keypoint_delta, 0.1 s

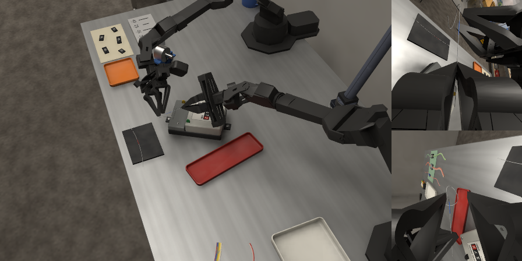R -141 839 790, 21 53 -82, -48 79 39, 29. L -74 852 816, -86 46 21, -26 -75 61, 0. Camera 992, -4 76 65, 100 5 0

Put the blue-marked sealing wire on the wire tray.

R501480531507485493489514508 L505510497504510501505509500
